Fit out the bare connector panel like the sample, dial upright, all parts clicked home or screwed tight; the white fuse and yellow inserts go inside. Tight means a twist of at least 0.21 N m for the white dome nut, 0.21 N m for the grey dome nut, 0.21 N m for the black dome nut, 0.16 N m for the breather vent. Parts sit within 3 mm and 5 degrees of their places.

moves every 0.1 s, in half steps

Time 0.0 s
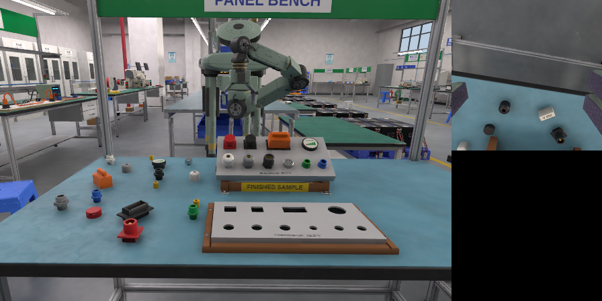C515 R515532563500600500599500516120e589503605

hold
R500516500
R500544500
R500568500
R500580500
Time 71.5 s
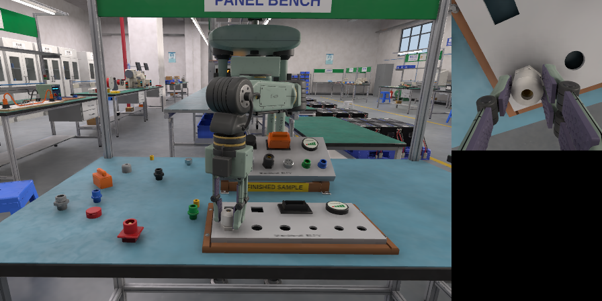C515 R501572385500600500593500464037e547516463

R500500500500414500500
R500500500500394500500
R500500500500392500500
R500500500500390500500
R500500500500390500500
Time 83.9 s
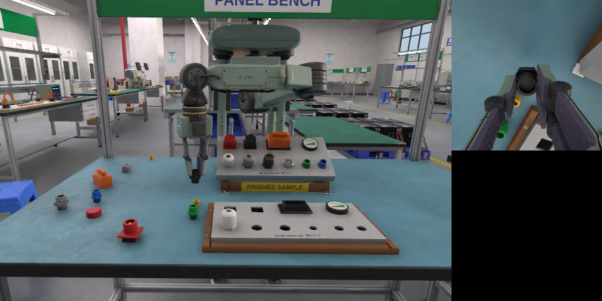C515 R481564436499600501590501543022e564505470

R576494423499474499500
R576494420499472499500
R576494420499472499500
R576496423499474499500
R577496422499474499500
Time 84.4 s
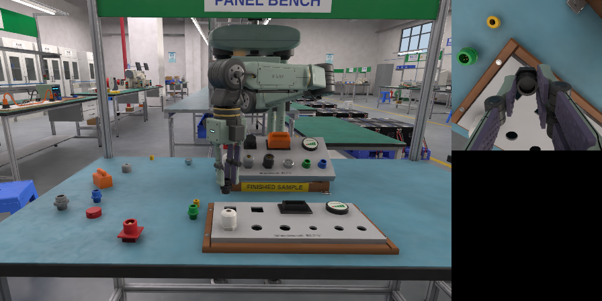C515 R502562414500600500576500565022e571505473

R575498425500474500500
R575500422500472500500
R576502420499472499500
R573504423499474499500
R567506429497476500500
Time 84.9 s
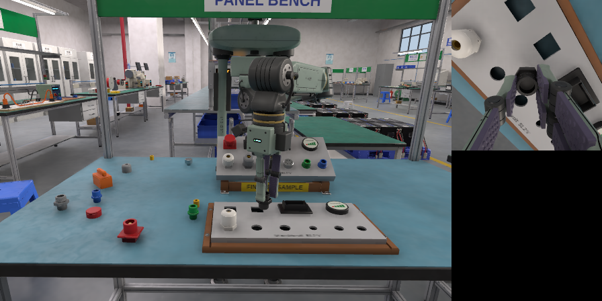C515 R523563394499600501557499582022e569508471

R560510435497478500500
R542514455497486497500
R523514475499494499500
R509508489
hold
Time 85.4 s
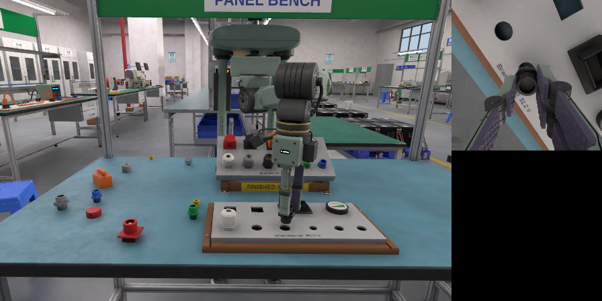C515 R532565385500600500550500587022e565511469

hold
hold
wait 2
R499510499500504500500
R499520499
R500524500500504500500
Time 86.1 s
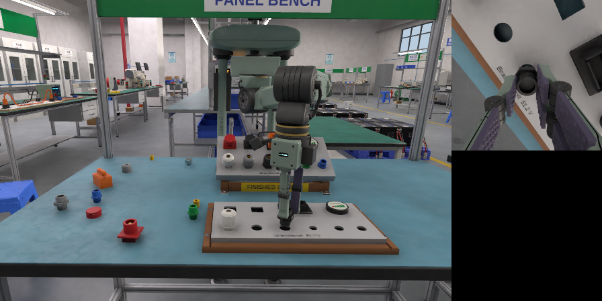C515 R531567385500600500551500586022e564512469

R500518500
R500518500
R500524500
R500524500
R500520500
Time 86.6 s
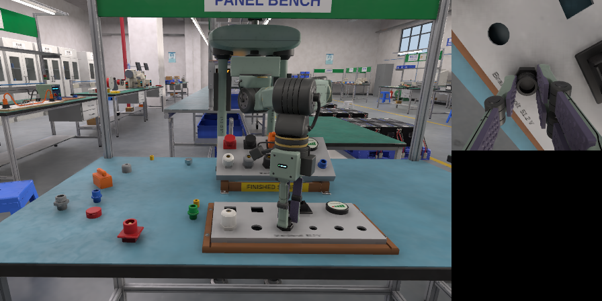C515 R531572385500600500552500585022e565514469

R500520500
hold
hold
R500510500
R500502500
R500498500
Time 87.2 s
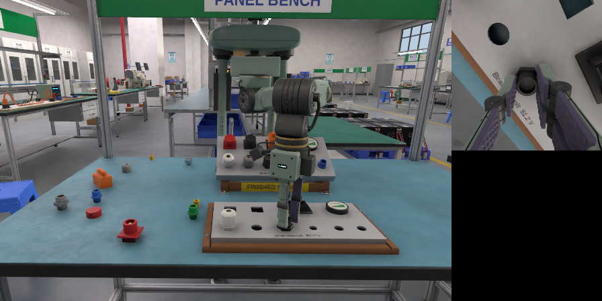C515 R531572385500600500552500585022e565514469

hold
R500496500
hold
hold
R500496500500500500510
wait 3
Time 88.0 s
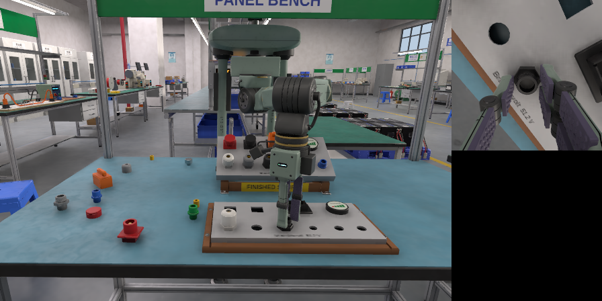C515 R531572385500600500552500585032e565514469

hold
hold
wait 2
R496482504
R487466509
R464466531
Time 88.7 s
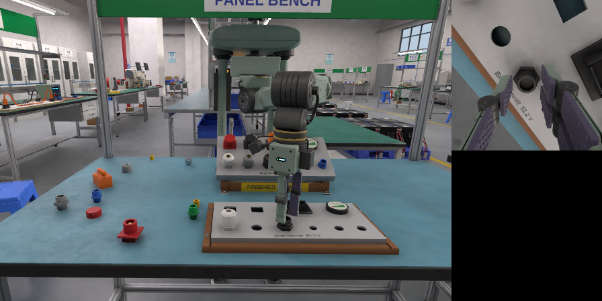C515 R530568386500600500552500585032e565512469

R437478553
R423488567
R418492574
R421494574
R423496575
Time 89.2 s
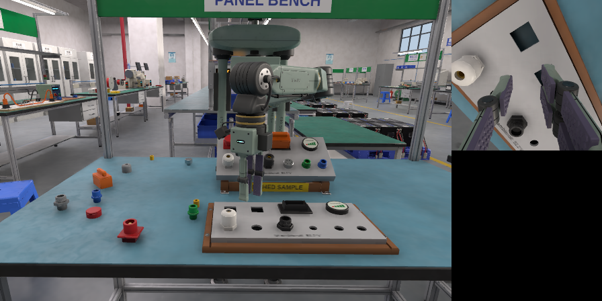C515 R511564403500600500552500585032e569507472

R420498578e496478504
R424498577e490480501
R422498581
R427500580
R428500581
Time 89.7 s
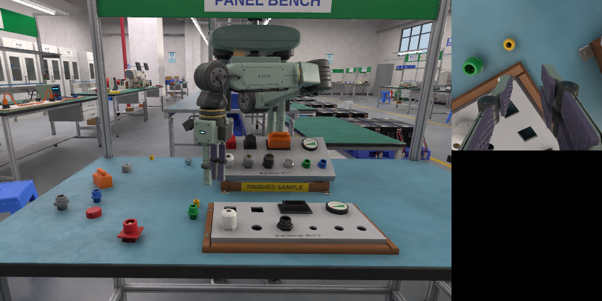C515 R489564425500600500552500585032e567502472

R431500581
R432502583
R434502584
R435502586
R435502588
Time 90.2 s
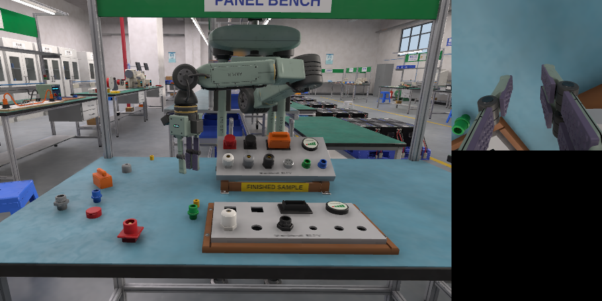C515 R471564448500600500552500585032e558499470

R439502587
R439502590
R439504590
R442504590
R443506594e437508488
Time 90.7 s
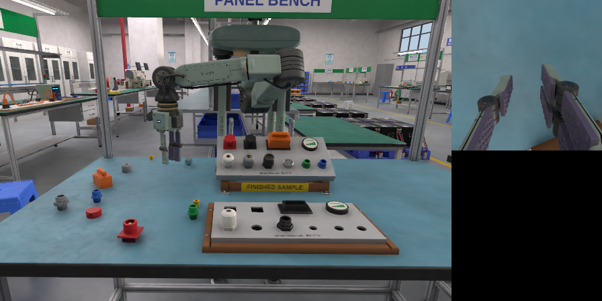C515 R454565472500600500552500585032e544496467

R446506592e434526485
R446506592e428518491
R447506596e422504499
R450506596
R453508596
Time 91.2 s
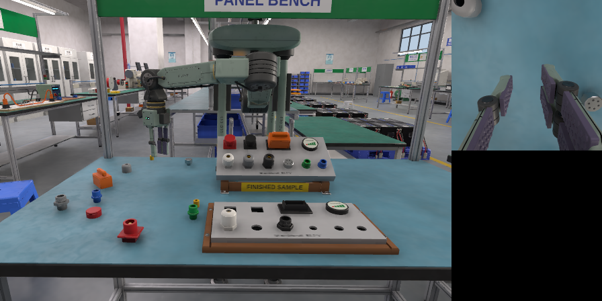C515 R439567498500600500552500585032e523498466

R454510598
R455510595
R459512591
R465514580
R477514554
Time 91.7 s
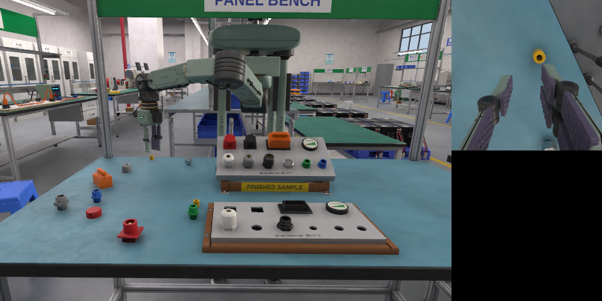C515 R428570523500600500552500585032e501498471

R488514531
R495508513
R498502504
hold
hold
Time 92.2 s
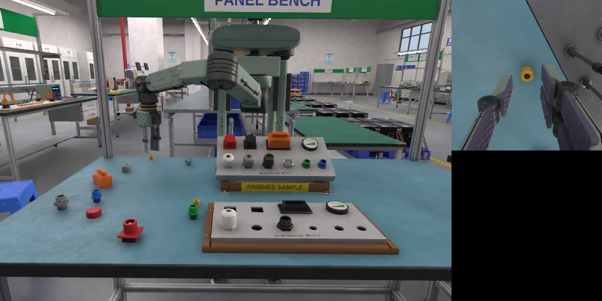C515 R426572527500600500552500585032e497498472

R500516500
R499530501
R499530501
R500524500
hold
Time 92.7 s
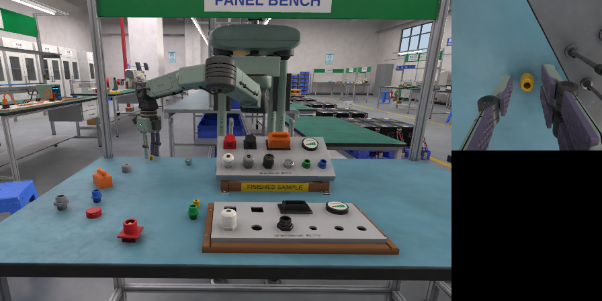C515 R426578527500600500552500585032e496501472

hold
R500500500
R500500500500500500468
hold
hold
hold
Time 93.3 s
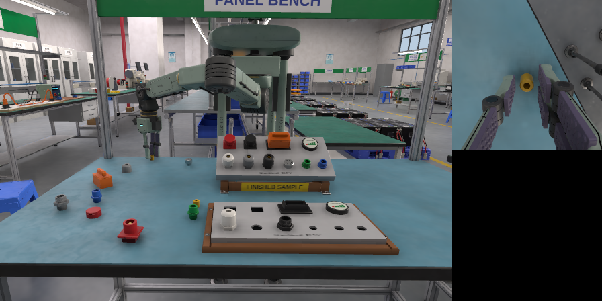C515 R426578527500600500552500585026e496501472

hold
hold
hold
hold
hold
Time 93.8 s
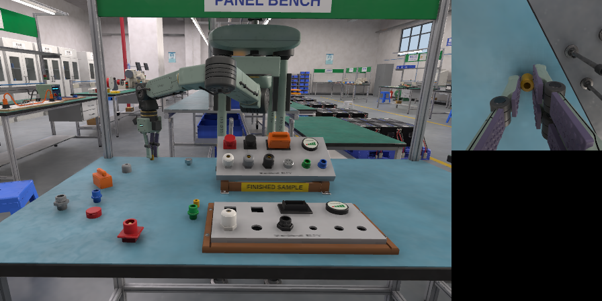C515 R426578527500600500552500585013e496501472

hold
hold
hold
R504482493500498500500
R510464482
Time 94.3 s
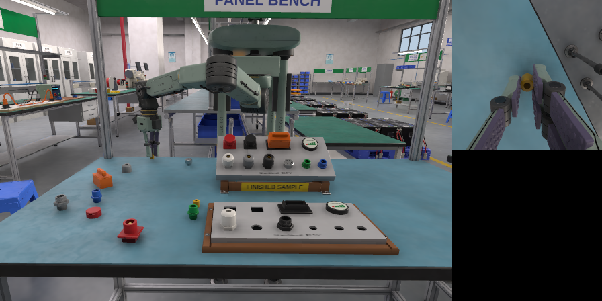C515 R426576526500600500551500586013e497500472

R526460454500494500500
R541468426500492500500
R549476415500492500500
R552480410499492499500
R554482408499490499500
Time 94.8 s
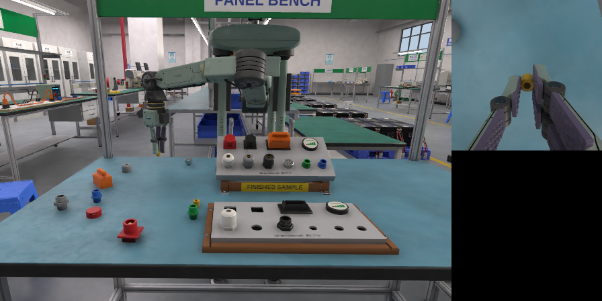C515 R438568505499600500545500589013e518497467

R555486410500490497500
R557488408499490499500
R555488410499492499500
R557488408500492500500
R560490409500490500500
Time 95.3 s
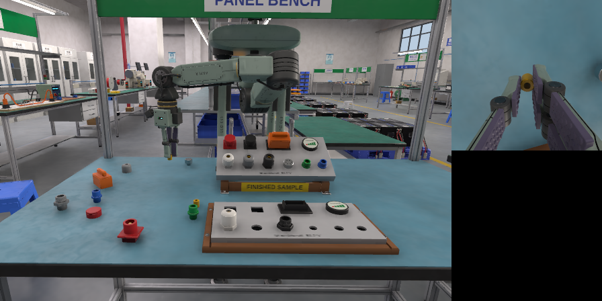C515 R454564481499600501537500593013e541497466

R561492410499490499500
R559492411499492499500
R559492411500490500500
R561494413500490500500
R564494413499490499500
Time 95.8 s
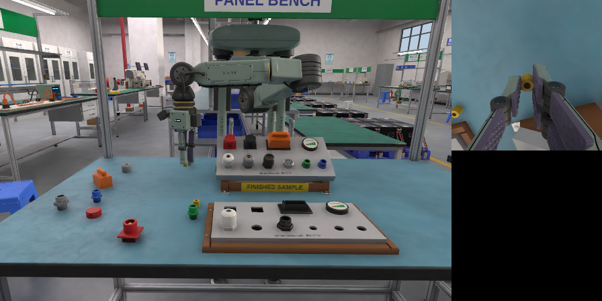C515 R471562457500600501529499596013e559500470

R564494413499492499500
R564494413499492499500
R565496412499490499500
R564496416499490501500
R566496416499490501500
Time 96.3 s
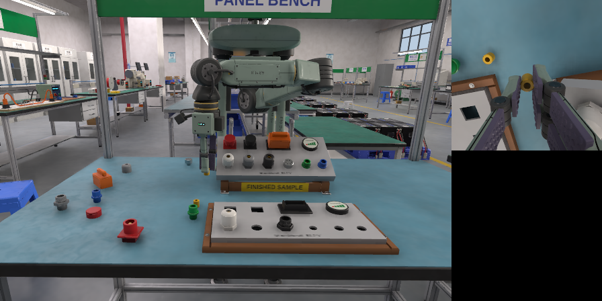C515 R487561436499600501521500598013e569502473

R568496414499492499500
R566498419499492499500
R568498417499490499500
R568498417499490499500
R569500419499492499500
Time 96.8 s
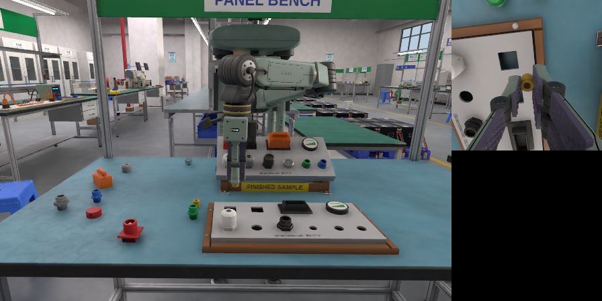C515 R508560411500600501512499599013e572504474

R569502419499492499500
R568502420497490500500
R569504422497490500500
R567508426499492499500
R557510435499494499500
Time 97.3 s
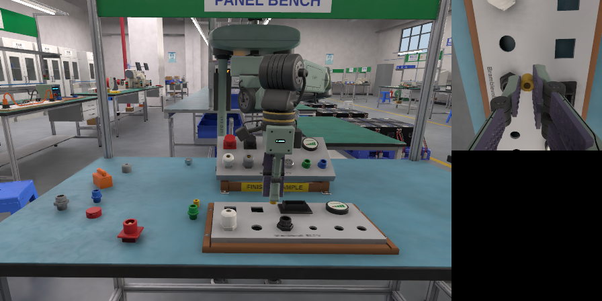C515 R525561392499600501504499600013e568508471

R537510454497496500500
R521510475
R509508489
R502504496499500499500
hold
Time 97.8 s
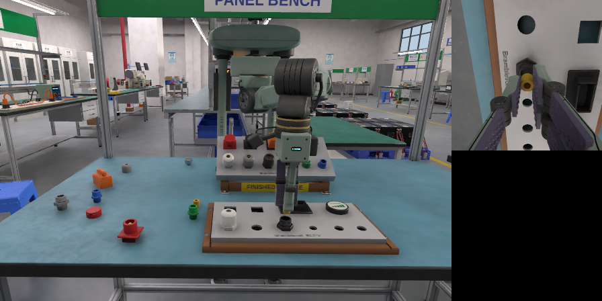C515 R531564385500600500503500600013e565510469

hold
hold
hold
R499508499
R499518499
R499520499
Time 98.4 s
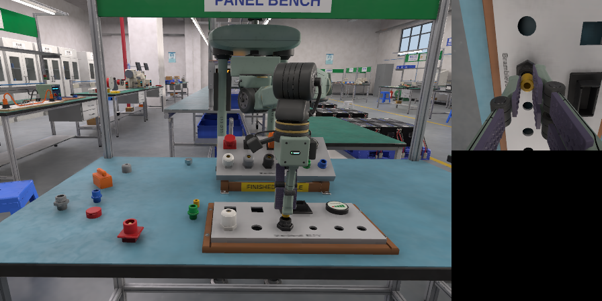C515 R531566385500600500503500600013e564511469

R500514500
R500512500
R500512500
R500508500
hold
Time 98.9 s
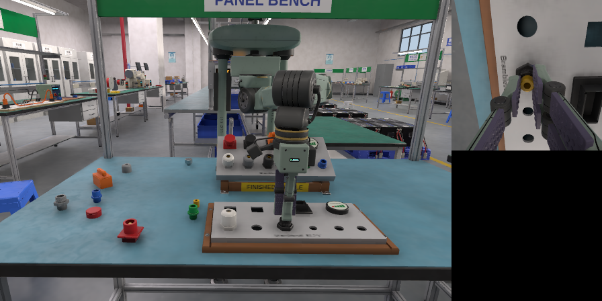C515 R531569385500600500503500600013e565512469

hold
R500500500500500500511
hold
hold
hold
hold
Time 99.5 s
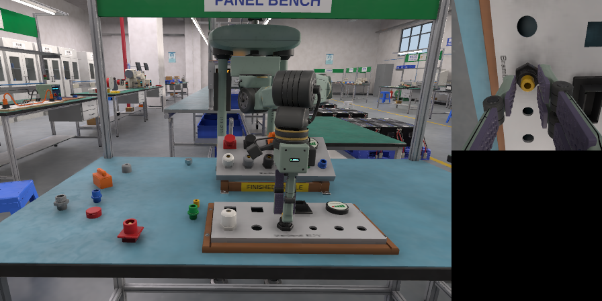C515 R531569385500600500503500600024e565512469

hold
R498482504500498500521
R493464512500494500500
R478464537500484500500
R461478564500476500500
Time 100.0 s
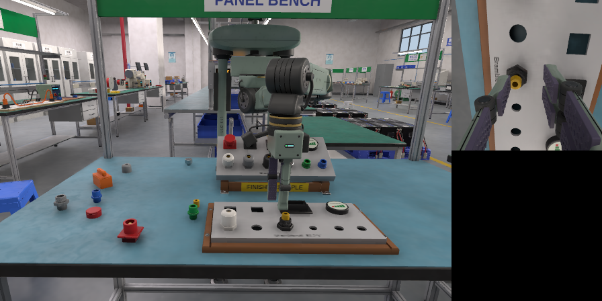C515 R528563391500600499494501600041e567509470

R449486578500470500500
R442490584501468501500
R435492586503466500500
R432494583503466500500
R431496581501466501500
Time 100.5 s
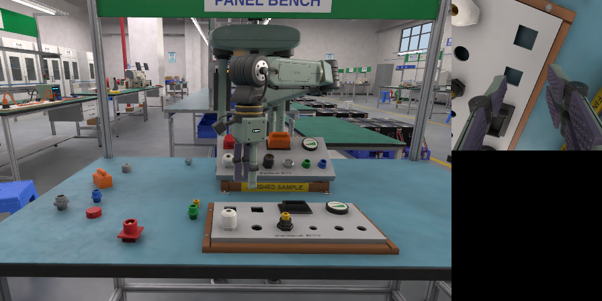C515 R513560410501600499468501595045e575503476

R430498580501466501500
R430498580503468500500
R428500578503468500500
R428500578501466501500
R431500578501466501500
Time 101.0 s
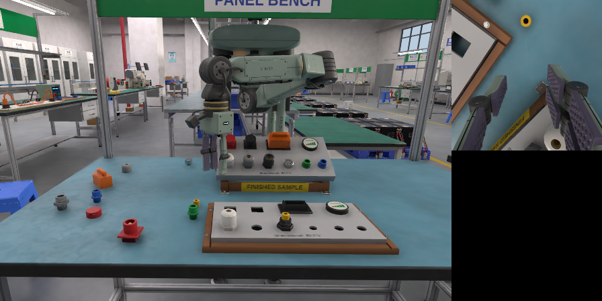C515 R492560434500600499437501578045e572497476

R432502583501468501500e478500488
R435502583501468501500e475516482
R439504584501466501500e472506485
R443504586500466500500e468492489
R446504592501468501500e465508483
